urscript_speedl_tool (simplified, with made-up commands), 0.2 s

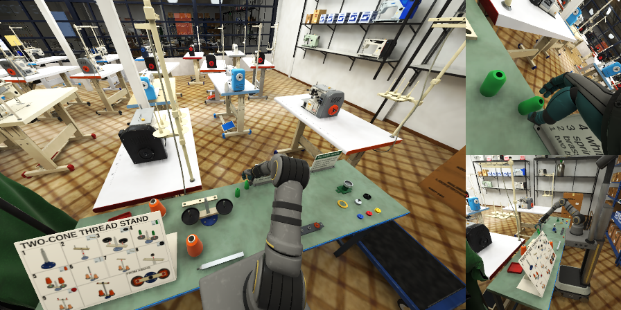R 86 716 608, 0 100 0, -54 0 84, 43, tips 12 11 104, 17 67 105, 4 67 105. Base. Camera 775, 0 64 77, 100 0 0

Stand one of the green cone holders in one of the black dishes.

speedl(in_tool([-0.001, -0.001, 0.017, 0.00, 0.00, 0.00]), a=5)
rq_move(142)
set_thumb([0.001, 0.015, 0.000])
set_index([0.000, -0.016, 0.000])
set_middle([0.000, -0.015, 0.000])
set_base([0.000, 0.000, 0.00])
